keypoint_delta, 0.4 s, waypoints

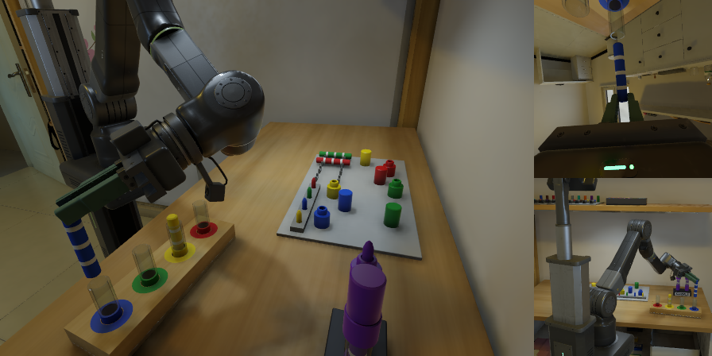R -228 160 277, -81 34 -48, 51 0 -86, 16. Base. Camera 370, -2 44 90, 100 5 0

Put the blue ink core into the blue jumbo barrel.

R500544500504500495498500505 B500500500
